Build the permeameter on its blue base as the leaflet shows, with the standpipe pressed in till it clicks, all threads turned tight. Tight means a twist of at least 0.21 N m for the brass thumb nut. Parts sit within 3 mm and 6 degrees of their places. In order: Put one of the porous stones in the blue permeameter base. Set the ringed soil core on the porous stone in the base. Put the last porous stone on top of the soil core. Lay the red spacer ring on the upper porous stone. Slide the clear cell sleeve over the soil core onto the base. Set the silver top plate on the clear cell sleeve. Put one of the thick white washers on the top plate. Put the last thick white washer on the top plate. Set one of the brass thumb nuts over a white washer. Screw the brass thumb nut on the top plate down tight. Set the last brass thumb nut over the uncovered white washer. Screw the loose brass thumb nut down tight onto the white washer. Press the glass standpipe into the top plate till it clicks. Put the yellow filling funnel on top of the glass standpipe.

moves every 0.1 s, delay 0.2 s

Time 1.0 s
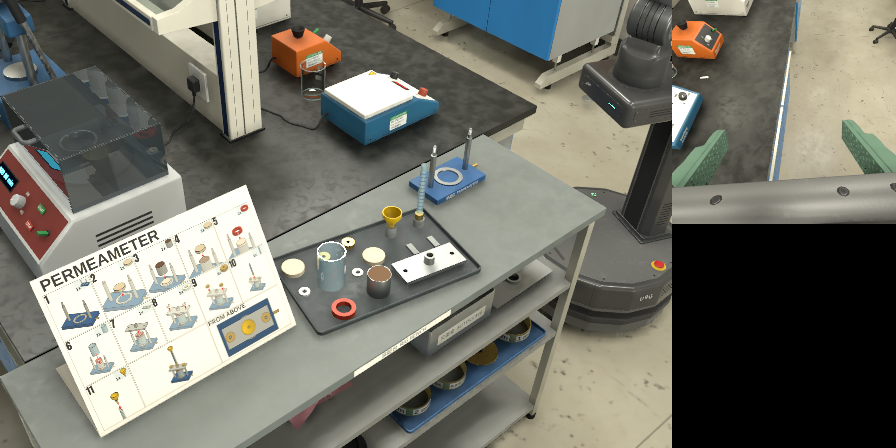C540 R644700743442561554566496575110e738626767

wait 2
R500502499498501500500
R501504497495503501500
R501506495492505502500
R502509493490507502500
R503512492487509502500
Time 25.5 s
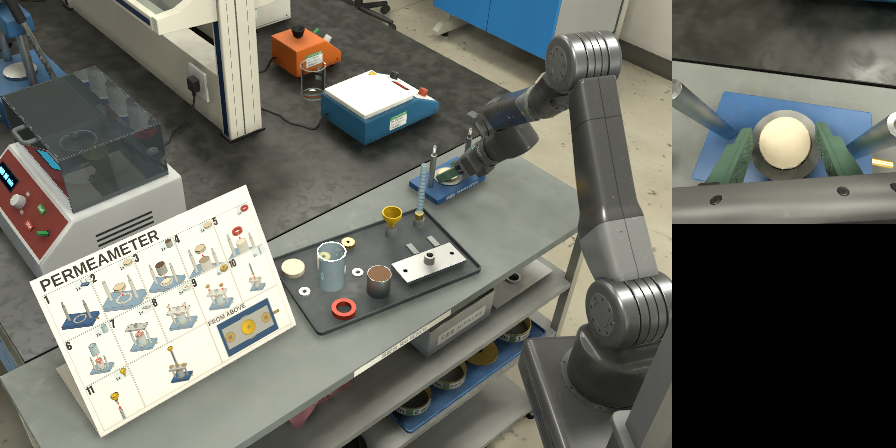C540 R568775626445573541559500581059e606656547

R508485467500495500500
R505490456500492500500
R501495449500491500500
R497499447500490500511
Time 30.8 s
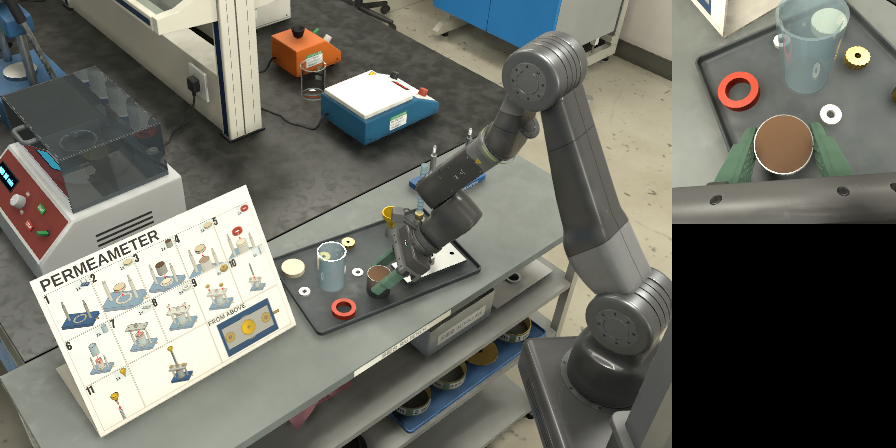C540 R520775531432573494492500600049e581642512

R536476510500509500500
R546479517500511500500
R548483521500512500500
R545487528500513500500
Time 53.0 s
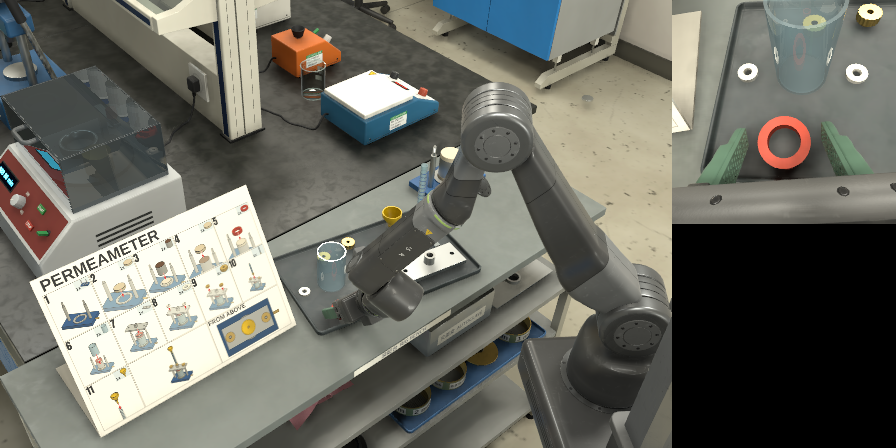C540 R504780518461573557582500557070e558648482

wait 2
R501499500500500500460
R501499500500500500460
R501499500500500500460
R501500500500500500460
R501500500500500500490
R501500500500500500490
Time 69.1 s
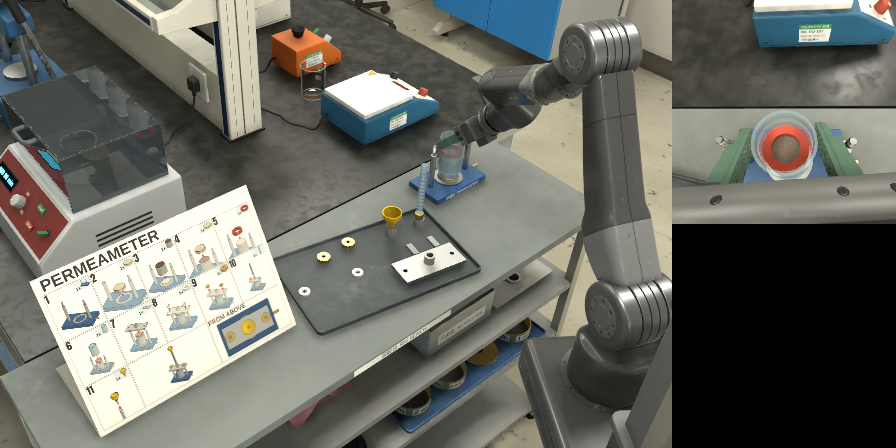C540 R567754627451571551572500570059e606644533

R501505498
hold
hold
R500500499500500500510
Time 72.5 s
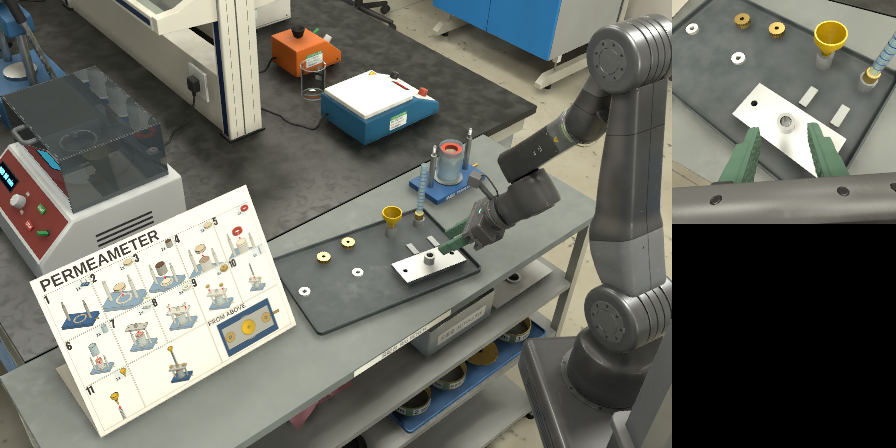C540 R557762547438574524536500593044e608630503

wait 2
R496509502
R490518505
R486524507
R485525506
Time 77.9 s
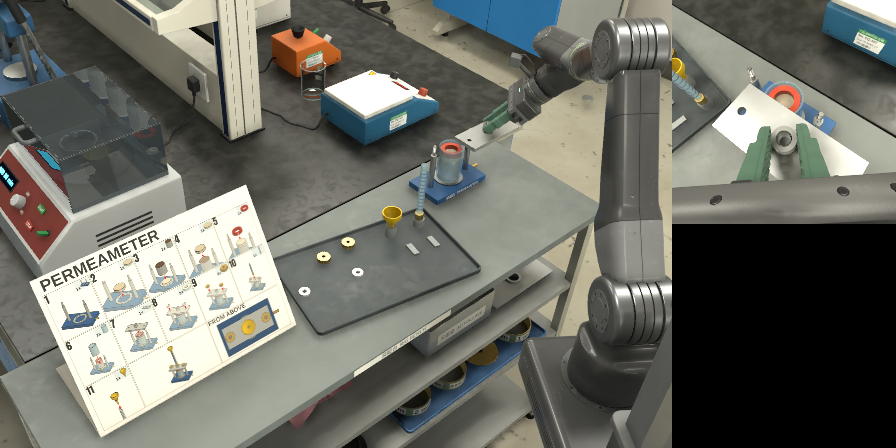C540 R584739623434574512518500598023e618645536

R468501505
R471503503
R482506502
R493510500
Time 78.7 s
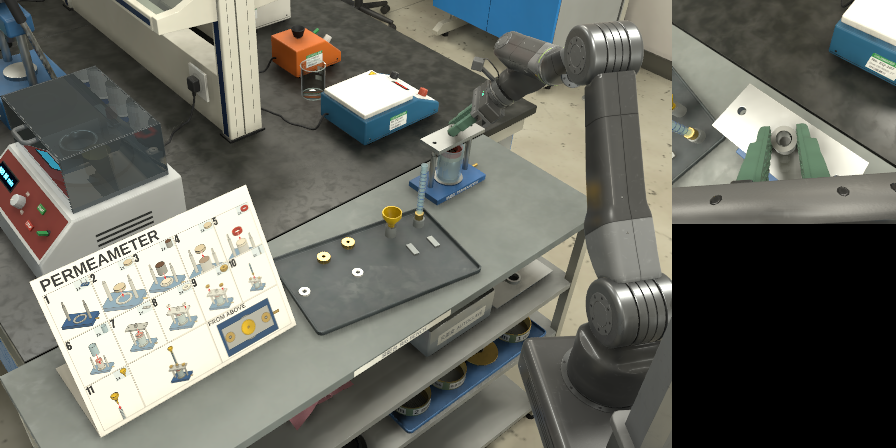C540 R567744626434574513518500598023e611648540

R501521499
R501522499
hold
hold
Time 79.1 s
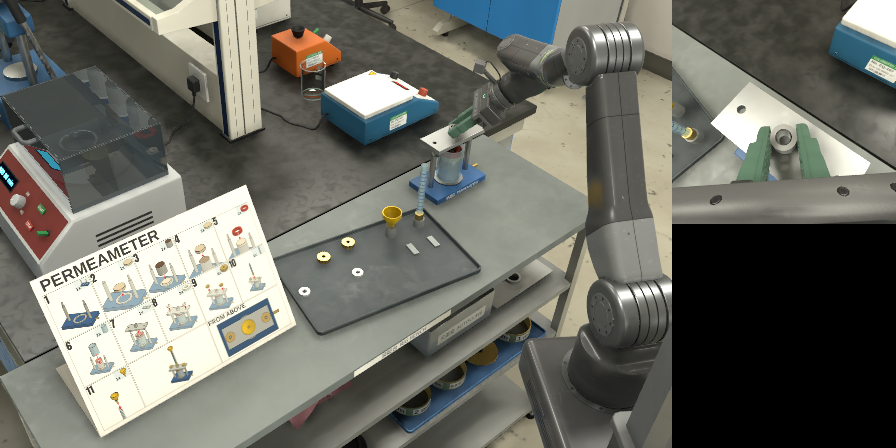C540 R567745626432572513518499598023e611649541

R500516499
R500511499
R501505499
R501498499
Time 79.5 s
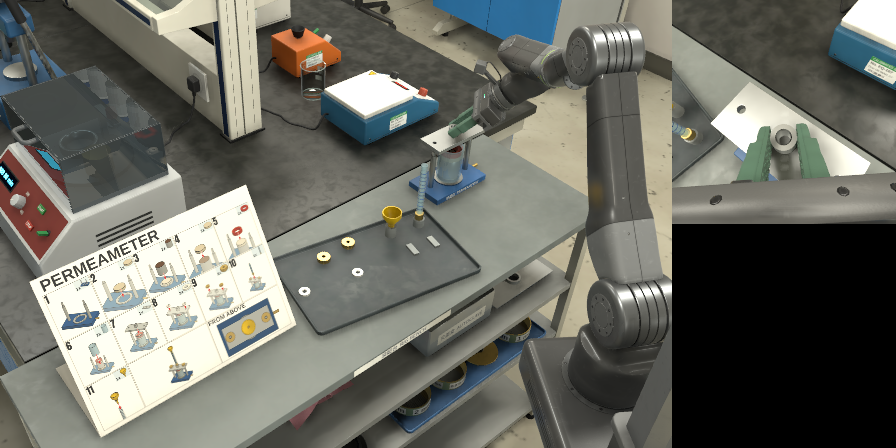C540 R567745626432572513518499598023e611649541

R501493499
R501488499
R501489498
hold
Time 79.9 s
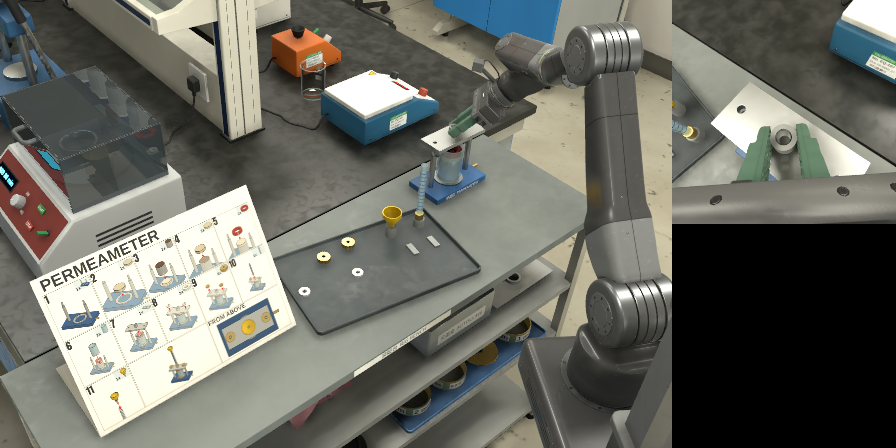C540 R567743626434574512518500598023e611648539

hold
hold
R501501499500499501500
R501503499
R501503500501499502500
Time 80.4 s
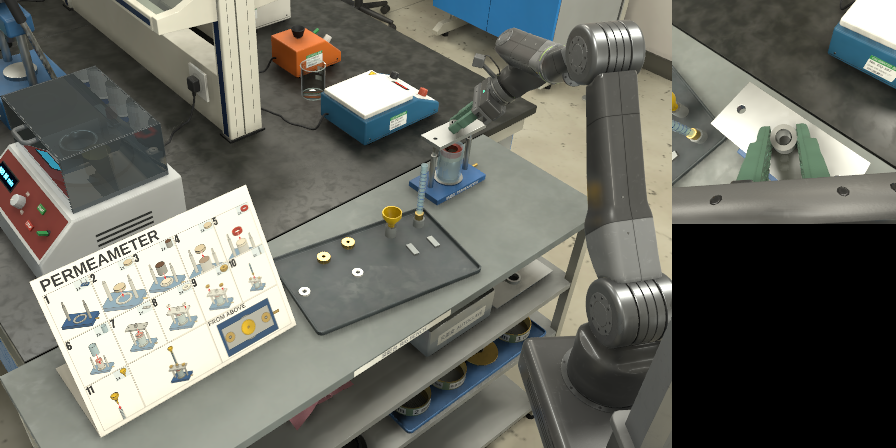C540 R567742626434574512518500598023e611648539

R501502499
R501501499
hold
hold
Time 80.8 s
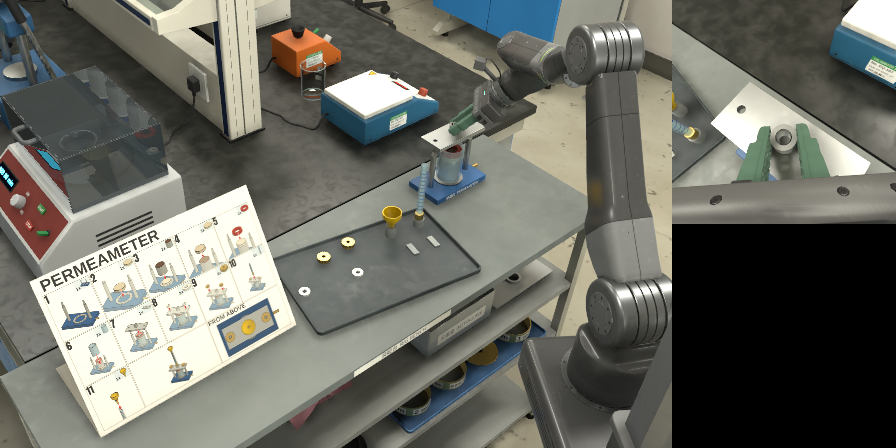C540 R568744626433573512517500599023e612649540

hold
R501500499
R501502499
R501504499
R500504498
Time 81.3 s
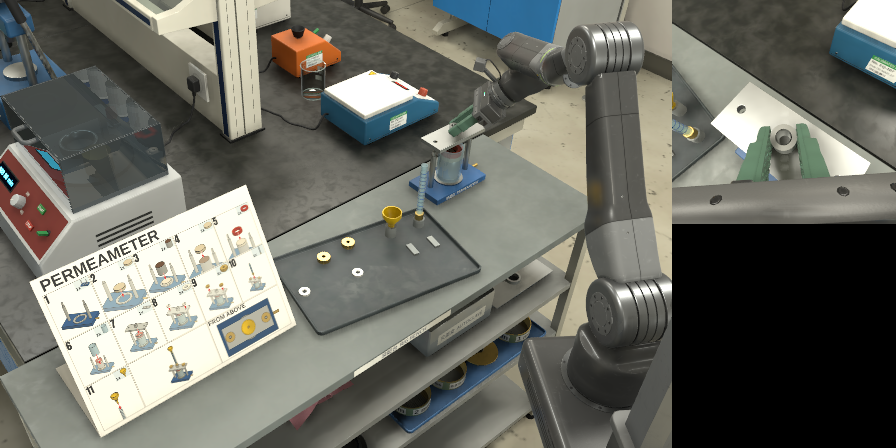C540 R568744626433573512517500599023e612649541

R500504498
R501504499
R501505499
R501505499
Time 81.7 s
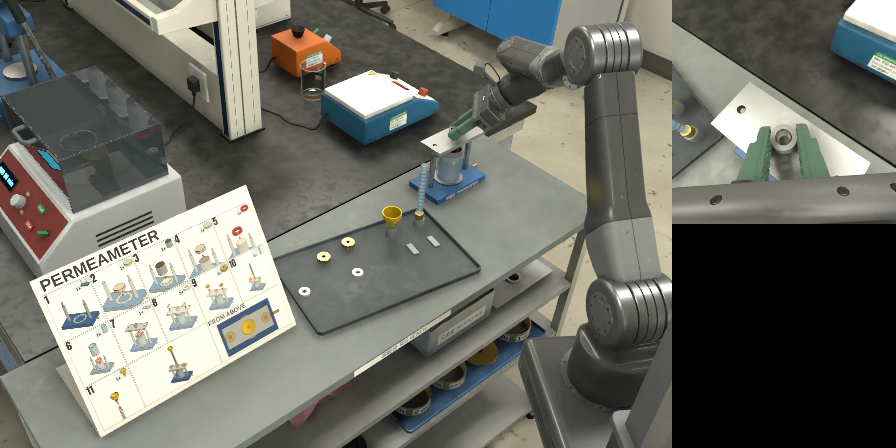C540 R568747626433573512517500599023e611650541

R500504499
R500503499
R501504499
R501504499
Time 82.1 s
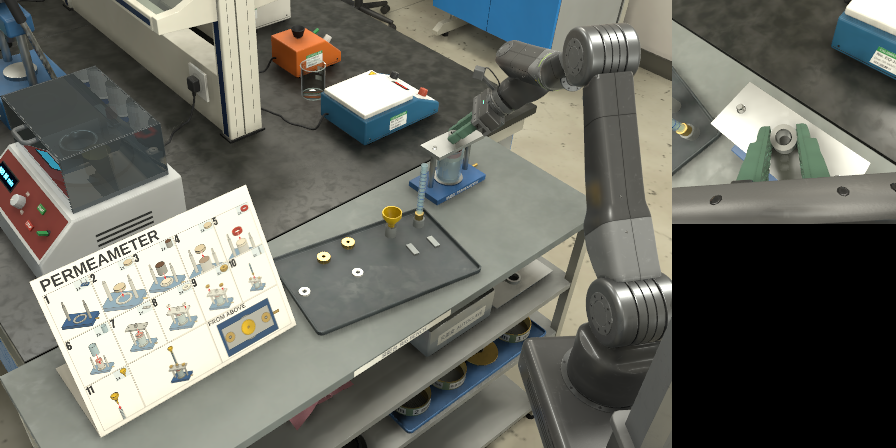C540 R568749626433573512517500599023e611651543

R501502499
hold
hold
R500499499500500500510
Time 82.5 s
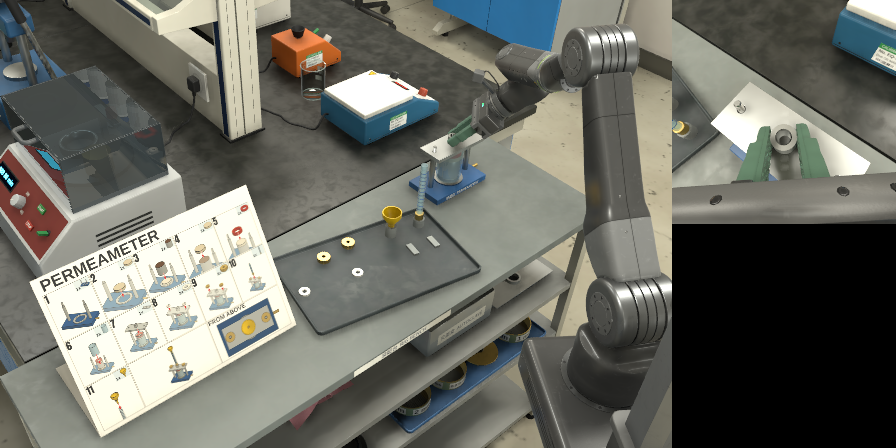C540 R568751626433573512517500599023e611651543

hold
hold
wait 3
R502499499
R506491498
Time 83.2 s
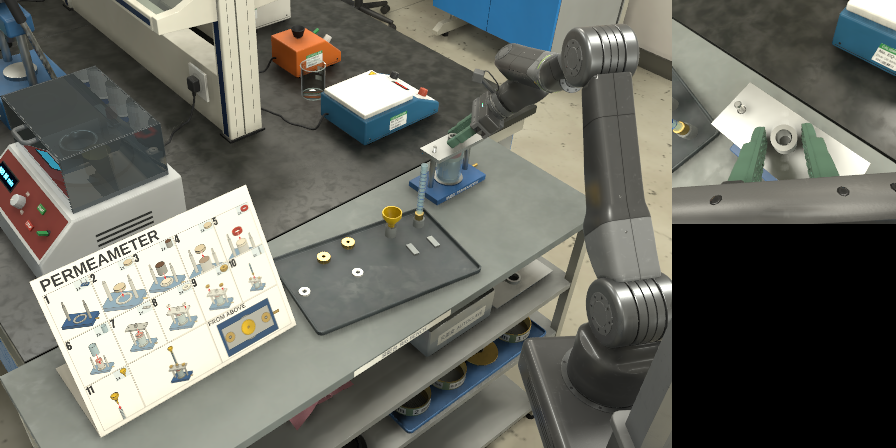C540 R568751626433573512517500599033e611652543

R512482495
R513478483
R510481470500499500500
R503487457500497500500
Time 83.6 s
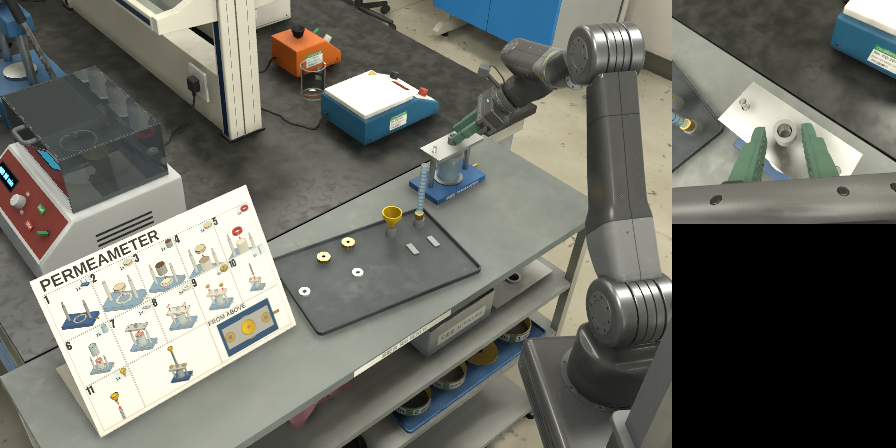C540 R571745623433573512517500599033e613647539

R496495447500497501511
R490502443500497501500
R487505444500496500500
R483508446500496500500
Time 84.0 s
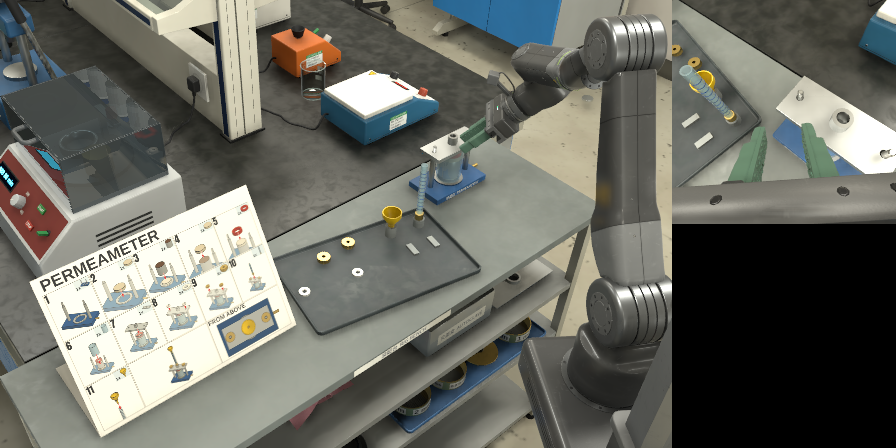C540 R570743602432572510513499599033e614638525

R479511448499496500500
R476515450499496500500
R473518453500497500500
R471519455500497500500
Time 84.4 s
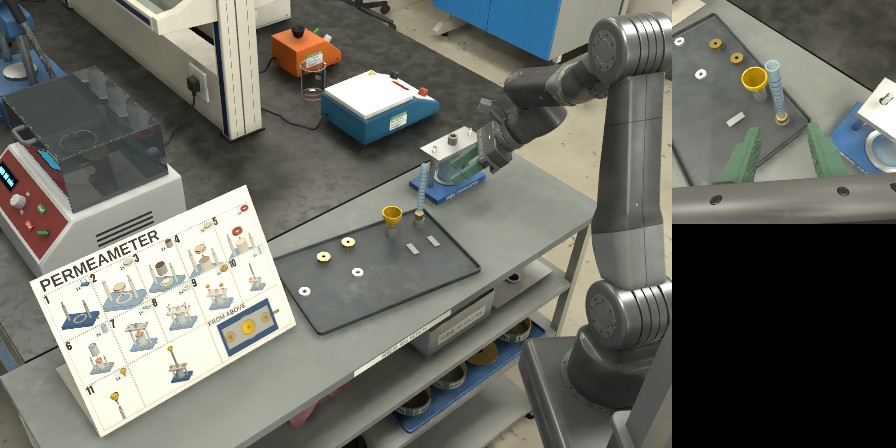C540 R561748580431572505508500600044e611634516

R470520456500497500500
R467520458500497500500
R464520461499496501500
R461519466499496501500
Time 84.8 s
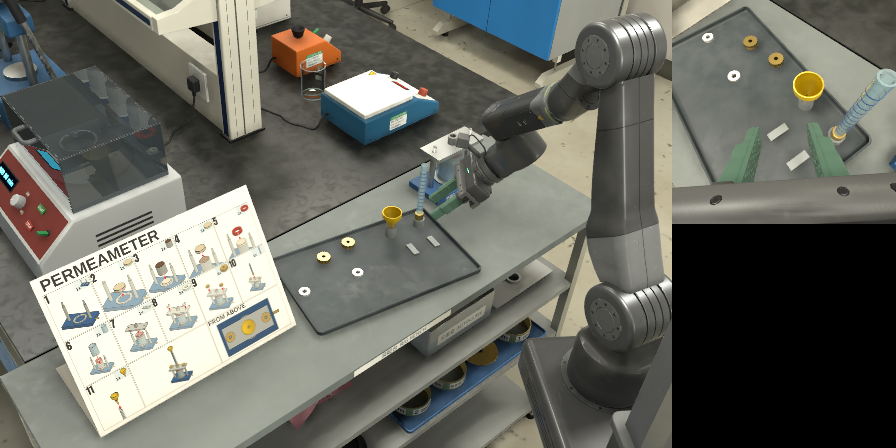C540 R548756561431573503504499600044e604633512

R458519470500497500500
R455518474500497500500
R454516480500497501500
R462513486500497501500
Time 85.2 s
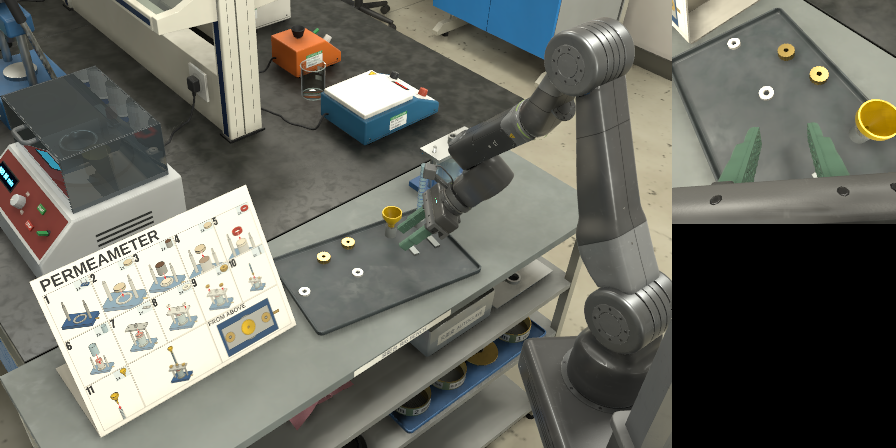C540 R530765548431572499499500600044e592637513

R472508491
R486503496
R496500499
R501499500500499500500
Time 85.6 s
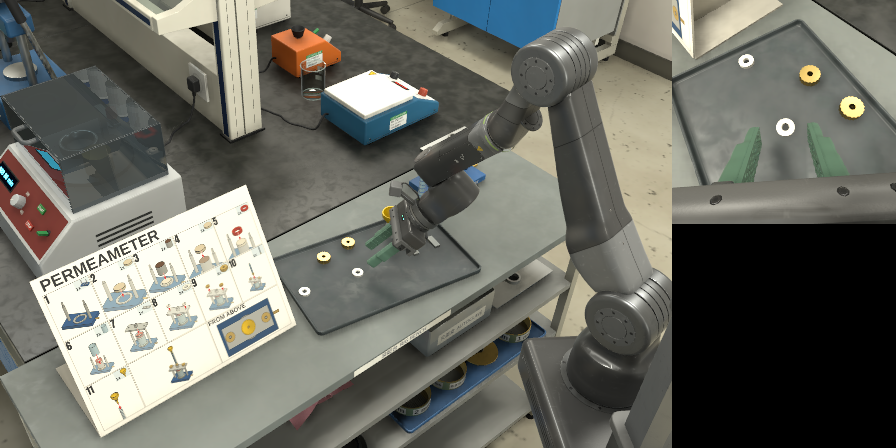C540 R517769544431572497496500600044e583641514

hold
hold
hold
hold
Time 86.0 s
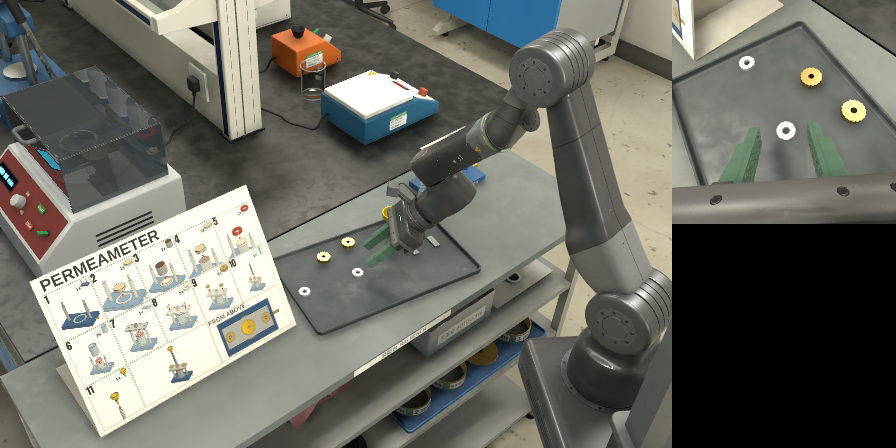C540 R517769544431572497495500600044e583641514

hold
R502499500
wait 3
R497507499
R493514499
R489520499
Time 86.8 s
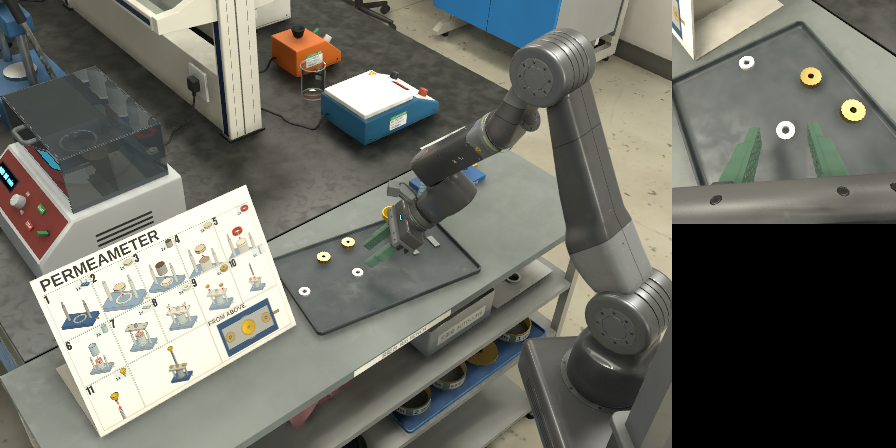C540 R516770544431572497495500600044e582642515

R489520499
R491517499
R494512500
R498506500
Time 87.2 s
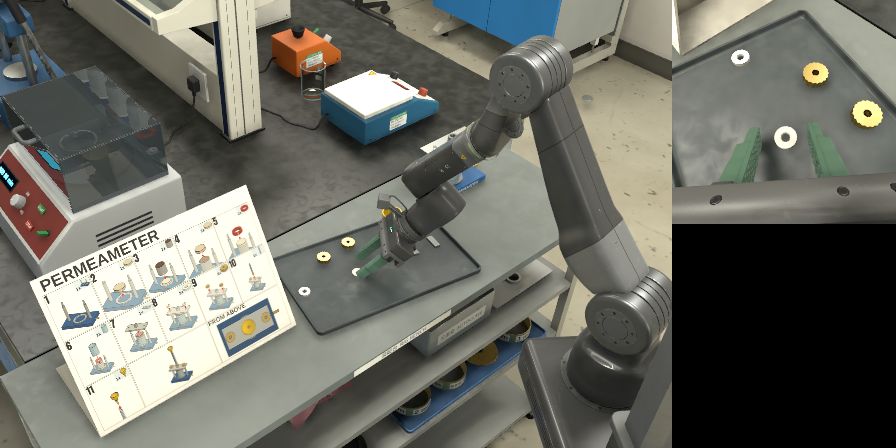C540 R511779544431572497495500600044e575648520

hold
hold
R501499499500500500460
R501499499500500500460
R501499499500500501460
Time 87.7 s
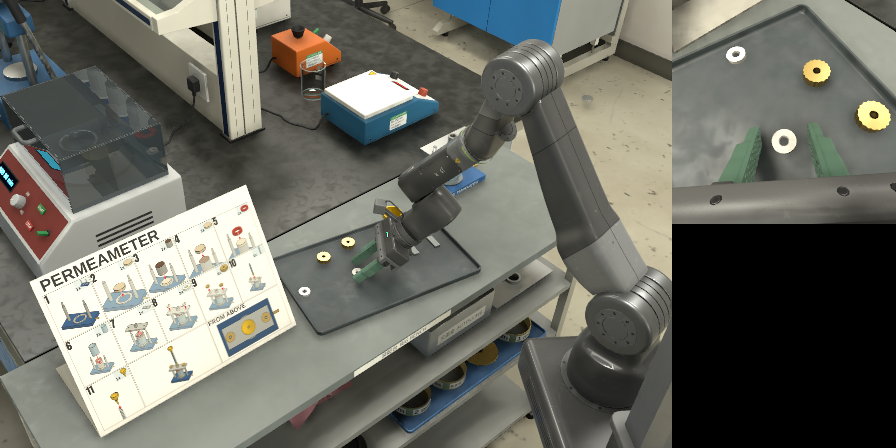C540 R511781544431572497495500600044e574650521

hold
hold
R501499499500500500470
hold
hold
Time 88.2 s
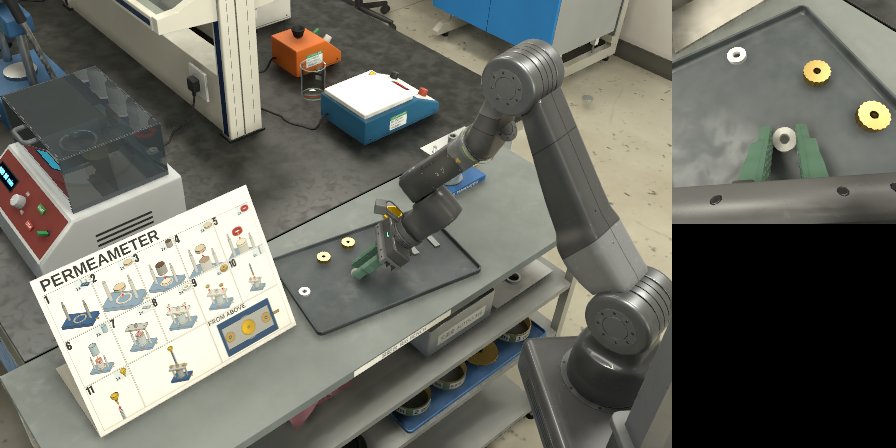C540 R511781544430572497495500600021e574650521

R501498500
R502489500
R506479501500501500500
R522475504500505500500
R538478509500508500500
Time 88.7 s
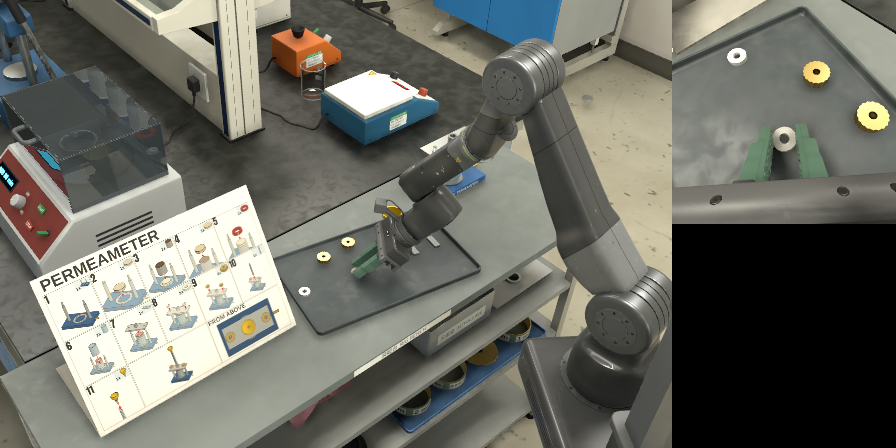C540 R511778544430572497495500600021e577647518

R548481513500510500500
R550483516500511500500
R548483521500511500500
R546481526500511499500
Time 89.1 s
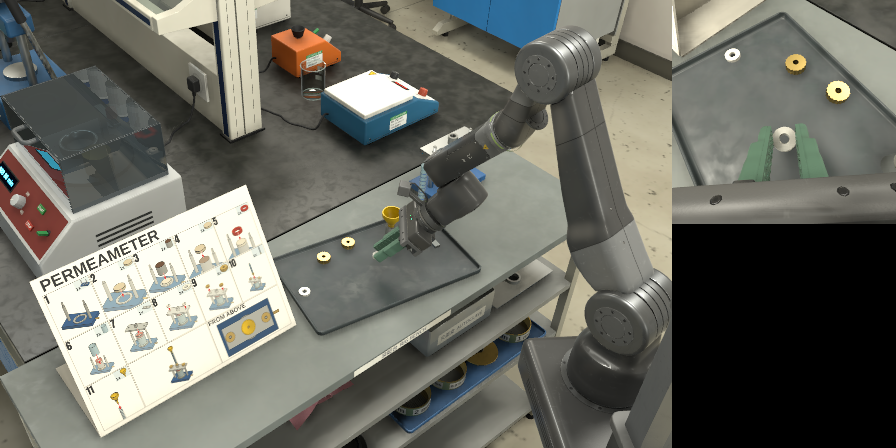C540 R527769549430572505508500600021e591638515

R543480531500511499500
R540479534500511500500
R537479537501511500500
R535478539501511499500
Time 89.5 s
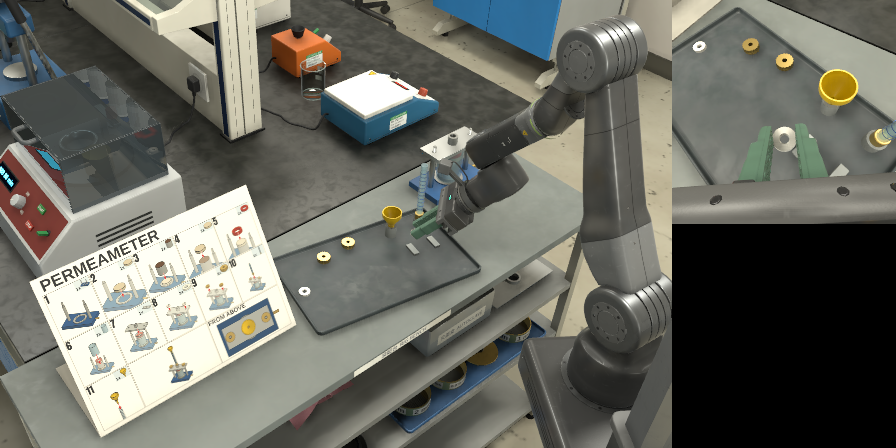C540 R547761561432572516524501597021e604633512

R534478540500511499500
R534478540500511500500
R533480542501511500500
R532482544501511500500
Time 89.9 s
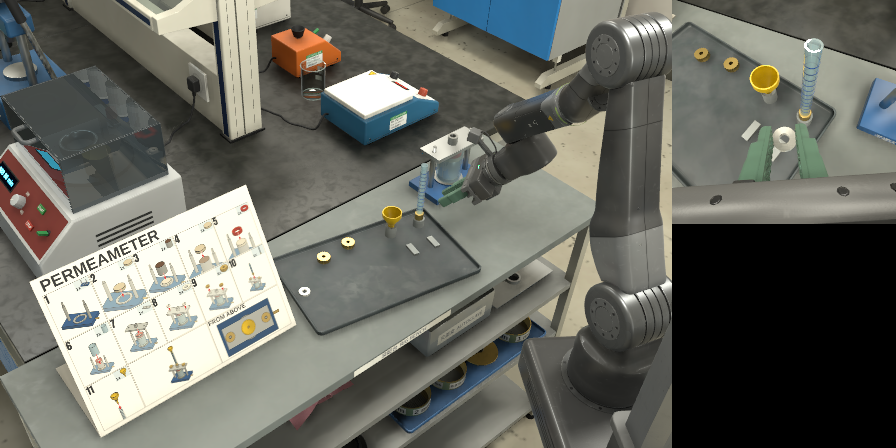C540 R562751577436572527539501592021e612631509

R529485546500512500500
R526488549500512500500
R522491551501511499500
R520495552501511499500
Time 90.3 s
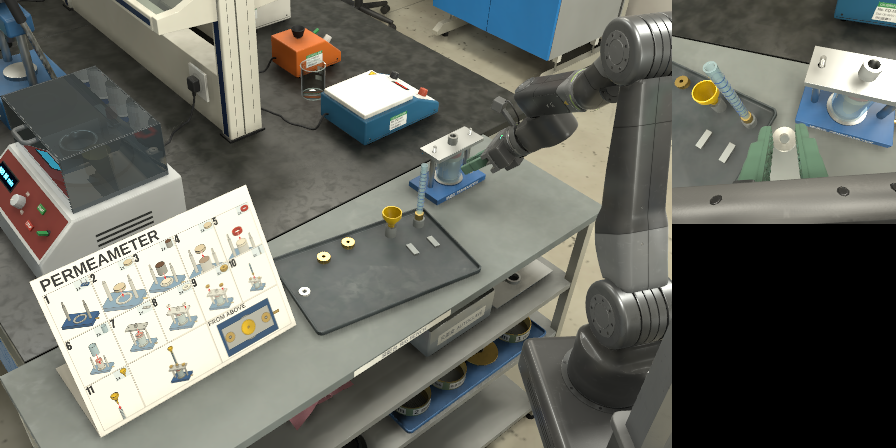C540 R575744597441572537554501584021e616632513

R517497552500511500500
R515498551500511500500
R511499540501509500500
R507499527501506500500
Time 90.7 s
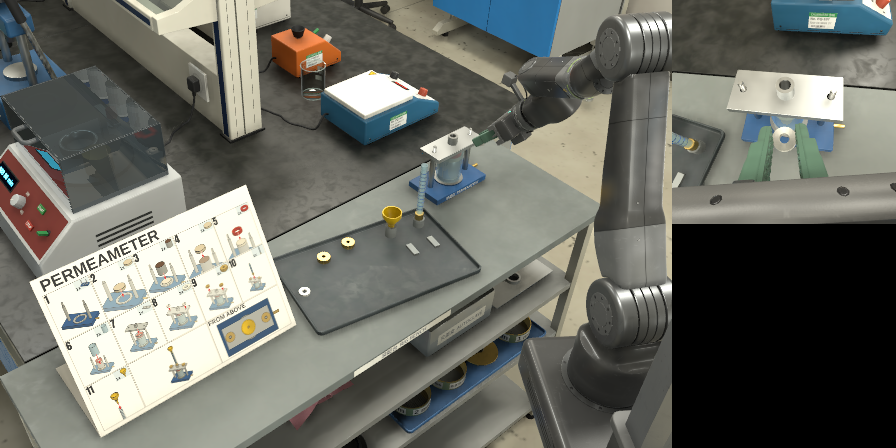C540 R583742620448572546567501575021e616637524

R504499513
hold
hold
hold
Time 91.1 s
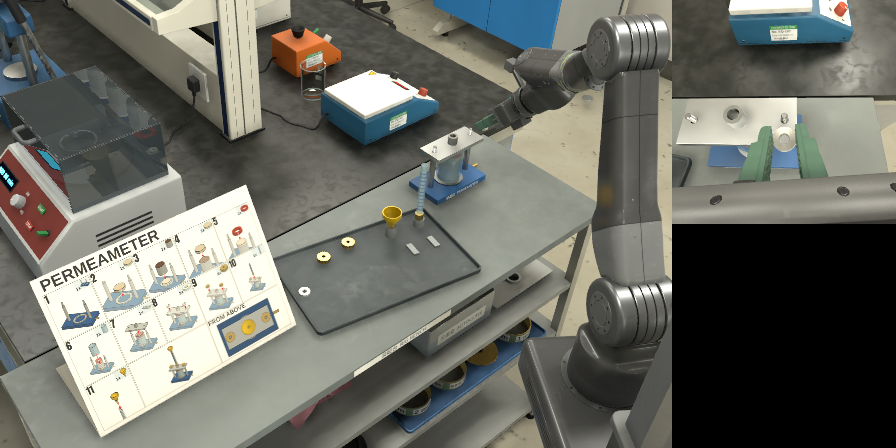C540 R586742630452572550572500570021e615640528

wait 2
R499499499
hold
R499500498
hold
R500499499
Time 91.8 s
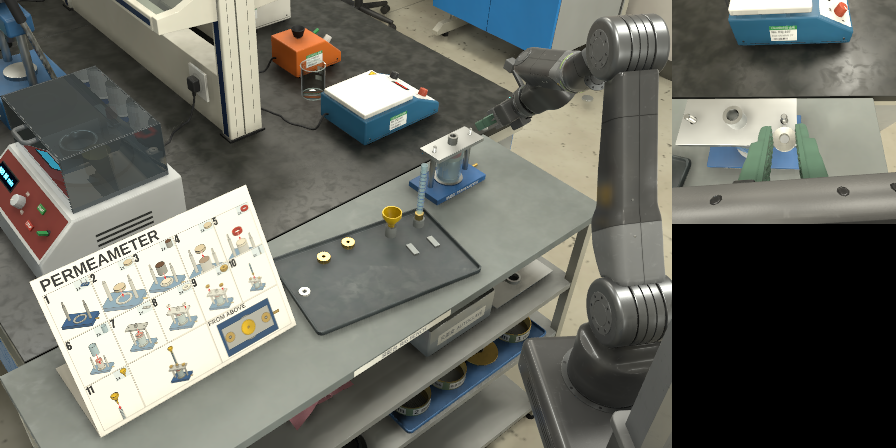C540 R586742630452572550572500570021e615640528

R500499500
R494499506
R488501512
R487505513
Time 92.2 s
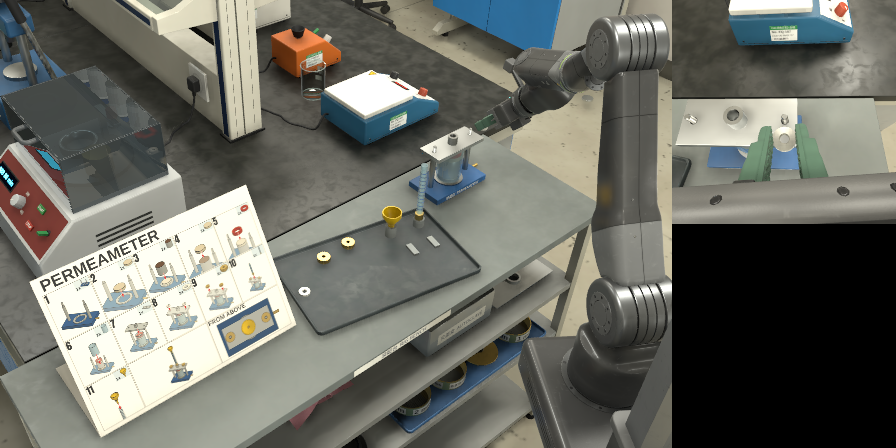C540 R585742631452572550572500570021e615640529

R489509511
R494510506
R498508501
R501508499
